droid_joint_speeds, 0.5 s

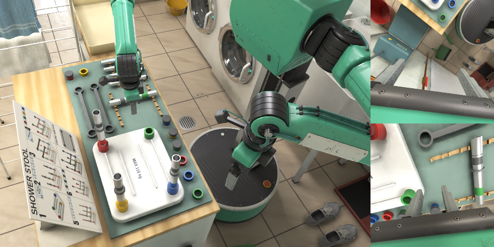R joints 80 36 -101 99 -99 74 -97, 563 -148 968, -3 2 -100, -31 -95 -1, 38. L joints 101 67 -88 110 99 -100 -31, 524 372 1231, 0 -1 -100, -96 -26 1, 110. Torso joints 777. Base. Camera 921 592 1906, -41 -48 -78, -82 56 8

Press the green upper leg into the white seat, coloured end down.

[-0.14, 0.27, 0.05, -0.12, 0.55, 0.21, -0.62, 0.66, 0.00, 0.00, 0.00, 0.00, 0.00, 0.00, 0.00, 0.00, 0.000, 0.000, 0.000, 0.000]
